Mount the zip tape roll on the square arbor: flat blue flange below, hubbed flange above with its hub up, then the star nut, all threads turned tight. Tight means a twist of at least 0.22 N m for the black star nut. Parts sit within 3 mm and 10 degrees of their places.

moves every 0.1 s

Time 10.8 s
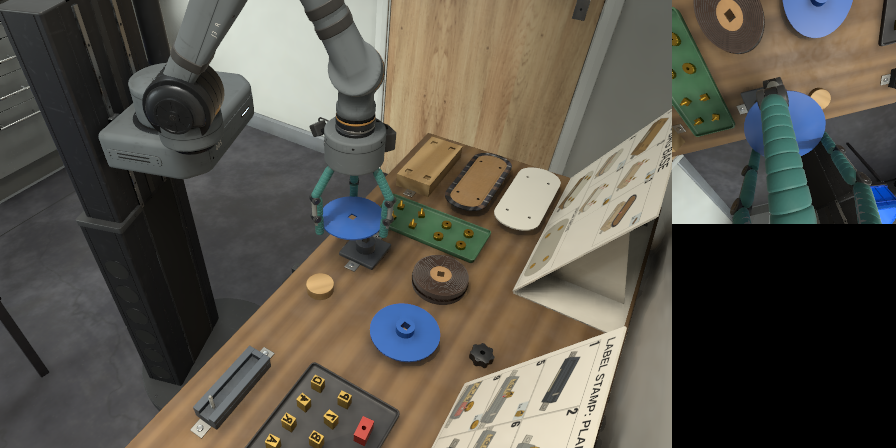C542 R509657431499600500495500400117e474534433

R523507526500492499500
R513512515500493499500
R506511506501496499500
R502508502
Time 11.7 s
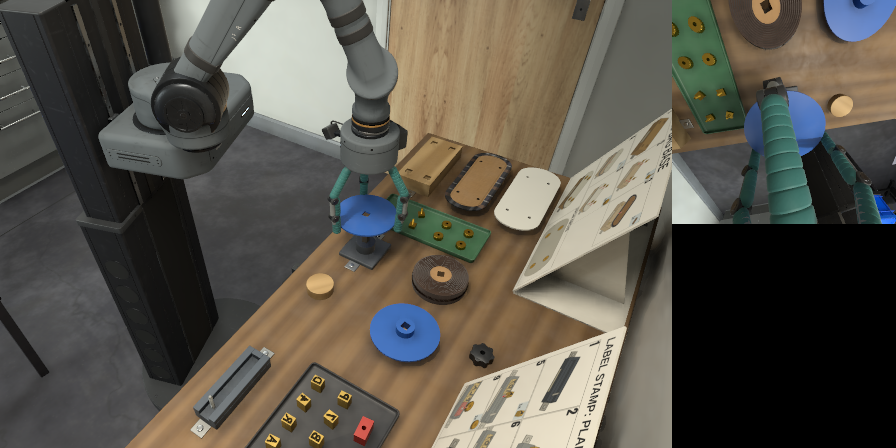C542 R514663437500600500504500400117e483538437

R501510500
R501512500
R501513500
R500515500
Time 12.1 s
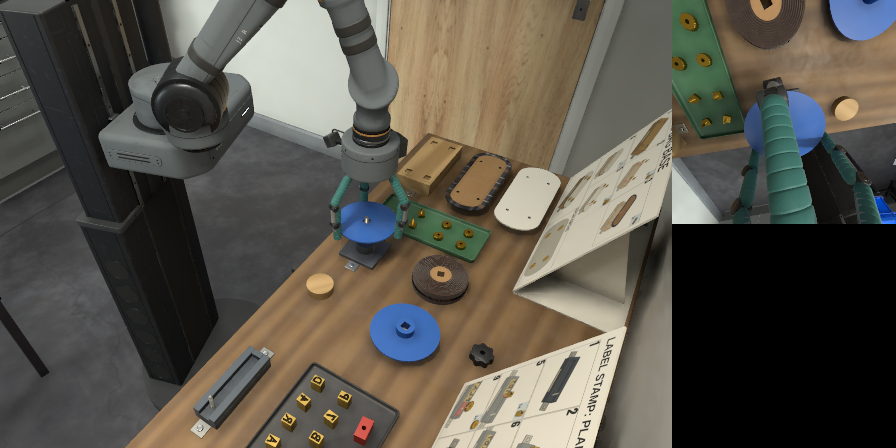C542 R515668437500600500503500400117e487541437

R500518500
R500521500
R500522501
R500517501
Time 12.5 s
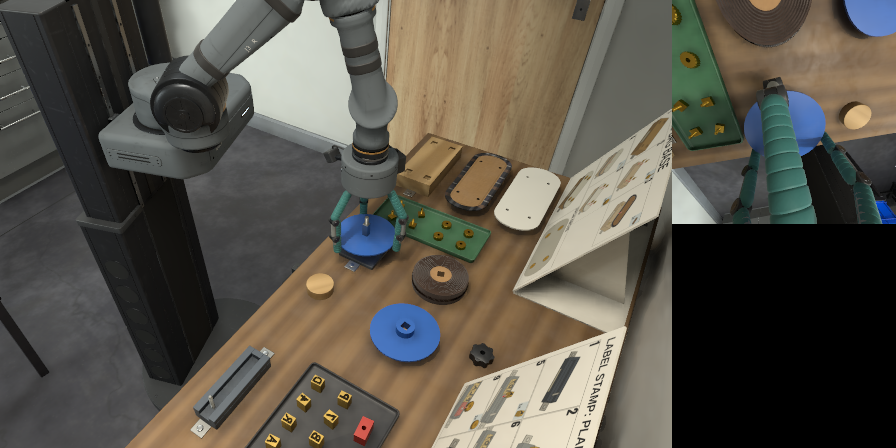C542 R514677437500600500503500400117e493547437

R500511500
R500505500
hold
hold
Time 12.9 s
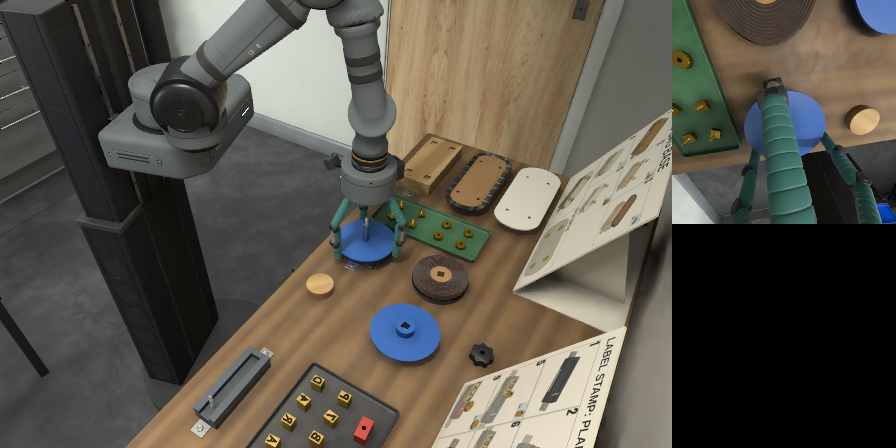C542 R514680437500600500504500400117e495549437

R500500500500500500511
hold
hold
hold
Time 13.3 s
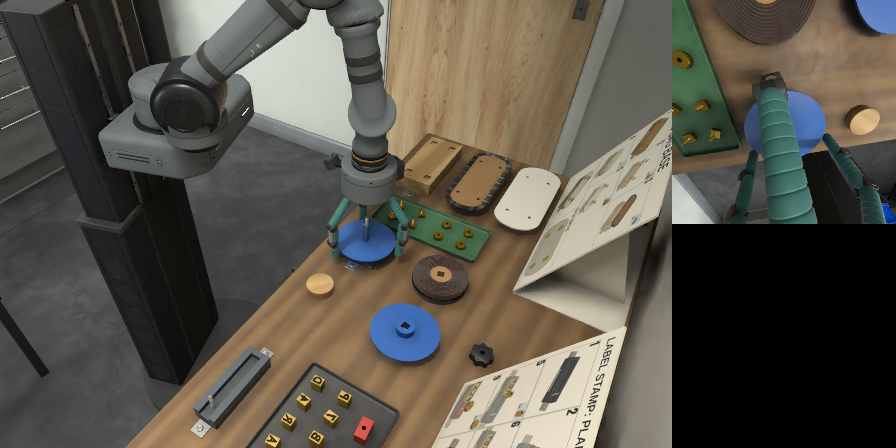C542 R514680437500600500504500400128e495549437

hold
hold
R500494500
R500484500
R507477495500497500500
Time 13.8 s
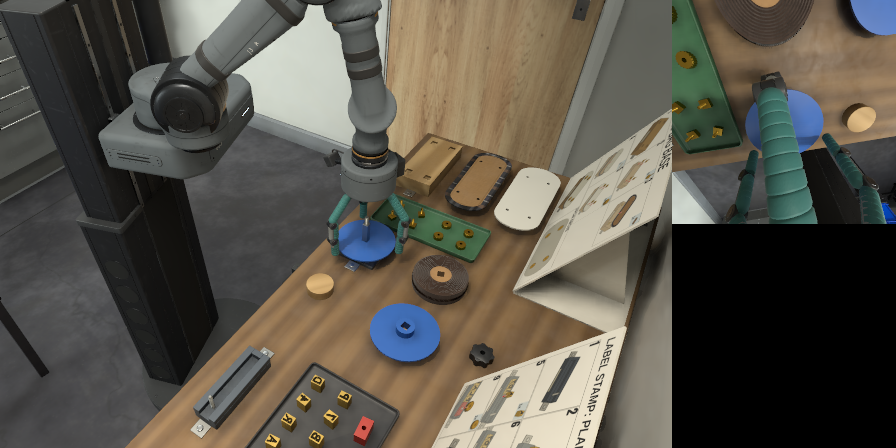C542 R514676437500600500503500400128e493547437

R519476487500492500500
R531482479500489501496
R539492474500489501500
R542499472500489500494
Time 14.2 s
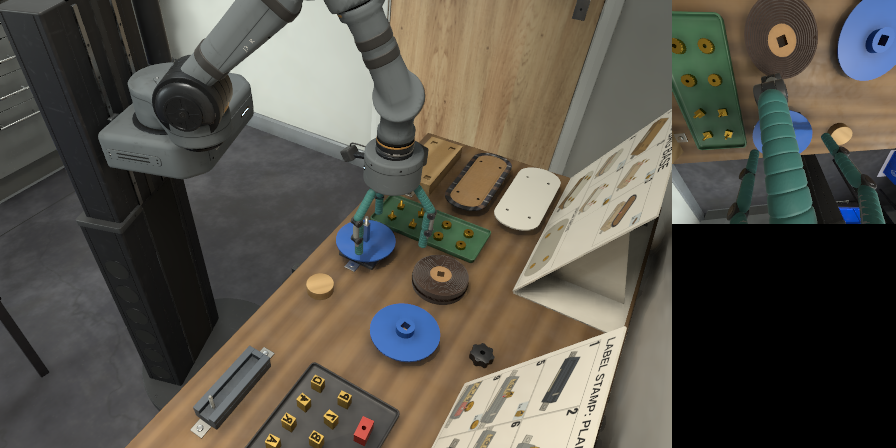C542 R527669430500600501518501402124e493546433

R542501472499489500500
R540501473499489499500
R537503475499489499500
R530508480499491499500
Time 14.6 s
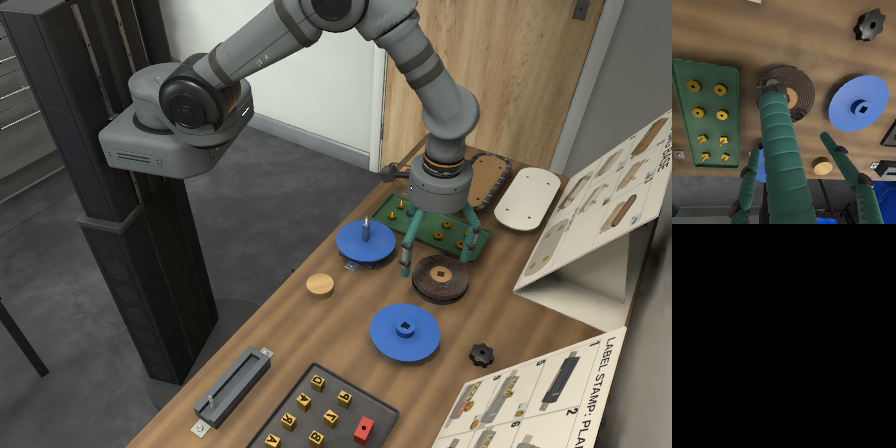C542 R544669418499600501534501406122e502555427

R518514489
R508513495499499499497
R502506499500500499497
hold
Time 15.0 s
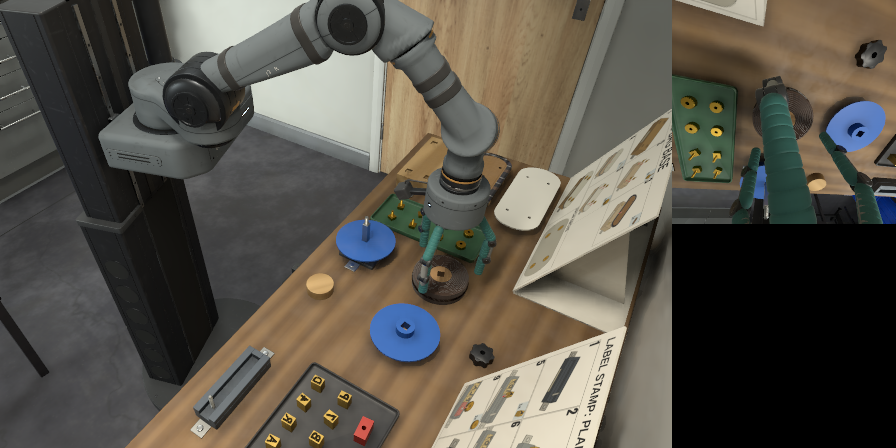C542 R549674415499600500538501408119e507560425

hold
hold
hold
hold
R501504500
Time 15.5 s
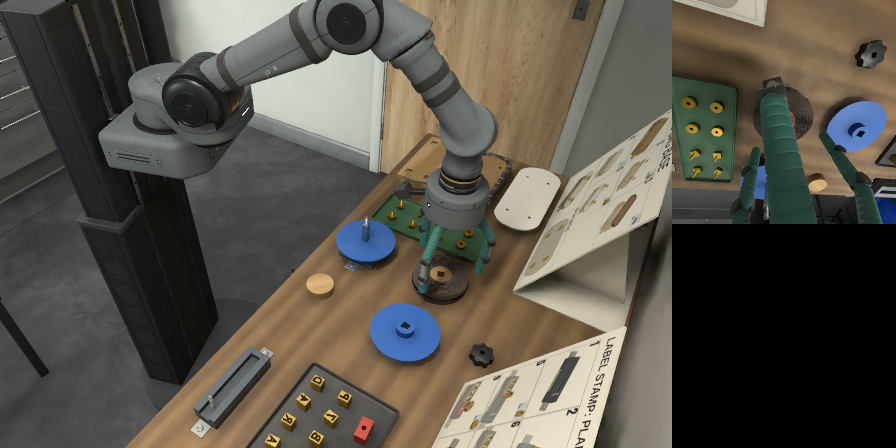C542 R549674415500600500538501407119e506560425

R502509500
R501511501
R500511501
R500511500
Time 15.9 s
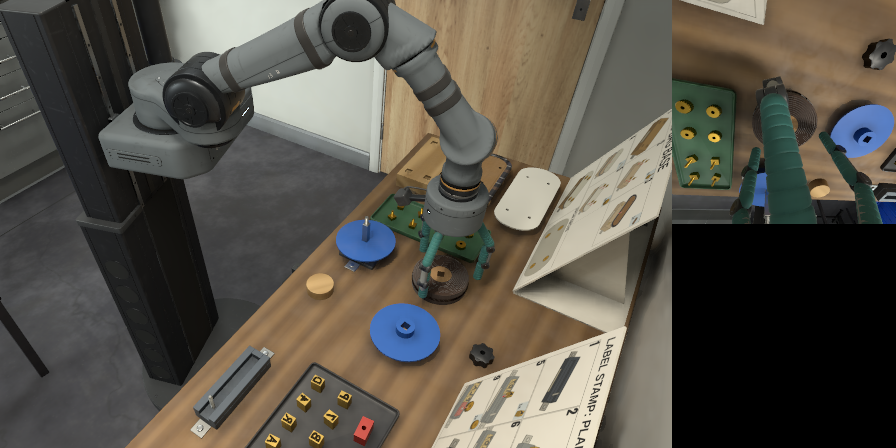C542 R549678415500600501538501407119e508563425

R500510499499500500474
R500506500
R501503500
hold
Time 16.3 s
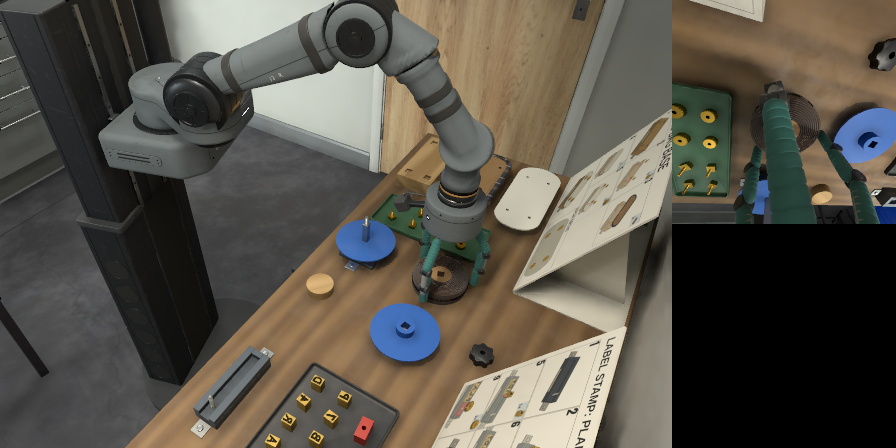C542 R549681415499600500538500407106e509565425

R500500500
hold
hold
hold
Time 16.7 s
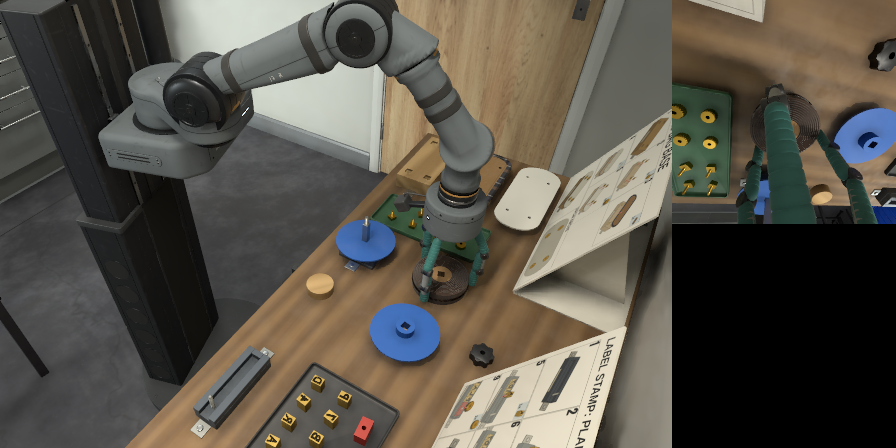C542 R549681415500600500538500407103e509565425

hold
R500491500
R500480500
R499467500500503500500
